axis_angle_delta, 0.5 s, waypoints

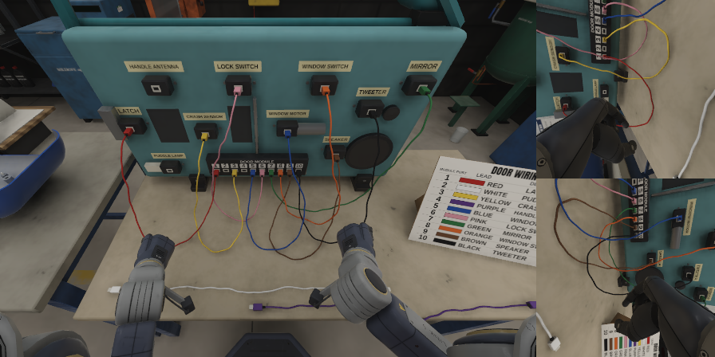R 349 -244 178, 19 -68 -71, 96 27 -1, 14, tips 15 26 125, 15 67 126, 6 44 74, -10 40 66, -21 40 60. L 348 320 124, 19 68 -71, -96 27 1, 14, tips 15 -26 125, 15 -67 125, 7 -44 75, -10 -40 66, -21 -39 59. Base. Head 0 48. Camera 110 -1 710, 67 0 -74, 0 -100 0

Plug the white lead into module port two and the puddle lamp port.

right position: -5.1 -9.0 -12.0; rotation: 0.02 -0.03 -1.00 15.8; gripper: 1.4; thumb: 0.0 0.0 0.0; index: 0.0 0.0 0.0; middle: 0.0 0.0 -0.1; ring: 0.0 0.0 0.0; little: 0.0 0.0 0.0
left position: -5.0 12.7 -6.5; rotation: 0.04 -0.05 1.00 15.4; gripper: 1.5; thumb: 0.0 0.0 0.0; index: 0.0 0.0 0.0; middle: 0.0 0.0 0.0; ring: 0.0 0.0 -0.1; little: 0.0 0.0 0.0
base: 0.0 0.0 0.0
head: 0.2 -0.1
